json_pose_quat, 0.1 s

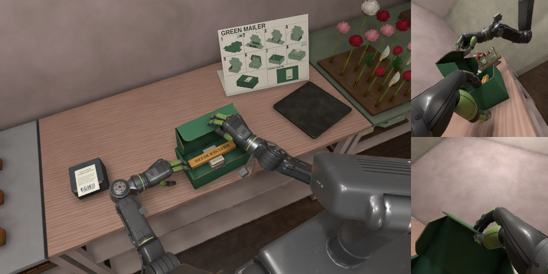R 545 -7 1044, 83 34 -45, 43 13 89, 5, tips 16 41 123, 24 60 126, 7 63 127, -10 43 57, -22 41 52. L 519 159 886, 6 -64 -77, -6 76 -64, 65, tips 15 -7 125, 23 -87 125, 5 -86 125, -10 -40 66, -22 -39 59. Base. Camera -9 271 1806, 55 -24 -80, -47 -88 -6
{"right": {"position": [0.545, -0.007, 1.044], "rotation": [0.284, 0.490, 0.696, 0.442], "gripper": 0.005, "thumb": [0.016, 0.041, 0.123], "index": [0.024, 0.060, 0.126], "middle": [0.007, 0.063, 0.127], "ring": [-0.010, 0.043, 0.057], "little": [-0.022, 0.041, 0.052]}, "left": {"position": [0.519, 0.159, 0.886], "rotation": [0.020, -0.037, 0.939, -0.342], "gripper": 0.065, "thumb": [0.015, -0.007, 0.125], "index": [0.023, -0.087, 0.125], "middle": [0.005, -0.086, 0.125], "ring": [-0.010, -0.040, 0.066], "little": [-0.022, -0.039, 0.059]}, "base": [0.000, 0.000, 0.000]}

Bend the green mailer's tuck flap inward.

{"right": {"position": [0.542, -0.004, 1.025], "rotation": [0.270, 0.499, 0.702, 0.430], "gripper": 0.006, "thumb": [0.016, 0.039, 0.123], "index": [0.024, 0.059, 0.125], "middle": [0.006, 0.060, 0.125], "little": [-0.022, 0.040, 0.052]}, "left": {"position": [0.518, 0.160, 0.872], "rotation": [0.010, -0.041, 0.945, -0.325], "gripper": 0.050, "middle": [0.006, -0.062, 0.120], "ring": [-0.010, -0.040, 0.065], "little": [-0.021, -0.039, 0.059]}}
